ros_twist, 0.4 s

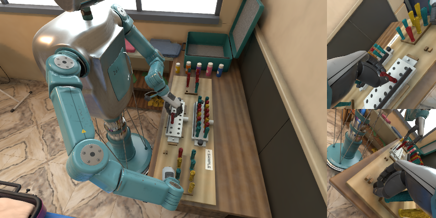R 417 -376 838, 1 0 -100, -12 99 0, 25, tips 15 26 124, 21 63 126, 4 67 125. L 394 -47 924, 0 1 -100, -98 19 0, 13, tips 16 -33 124, 21 -60 125, 5 -60 125. Base. Camera 454 -644 1628, -12 66 -74, 98 17 -1

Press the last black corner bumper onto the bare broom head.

right_twist: {linear: {x: 0.000, y: 0.000, z: 0.000}, angular: {x: 0.00, y: 0.00, z: 0.00}}
right_gripper: {position: 0.005}
right_thumb: {thumb_x: 0.002, thumb_y: 0.047, thumb_z: -0.011}
right_index: {index_x: 0.000, index_y: -0.016, index_z: -0.009}
right_middle: {middle_x: 0.002, middle_y: -0.020, middle_z: -0.006}
left_twist: {linear: {x: 0.000, y: 0.001, z: -0.013}, angular: {x: 0.00, y: 0.00, z: 0.00}}
left_gripper: {position: 0.012}
left_thumb: {thumb_x: -0.003, thumb_y: 0.049, thumb_z: 0.015}
left_index: {index_x: 0.002, index_y: -0.035, index_z: 0.012}
left_middle: {middle_x: -0.001, middle_y: -0.020, middle_z: 0.008}
cmd_vel: {linear: {x: 0.000, y: 0.000}, angular: {z: 0.000}}
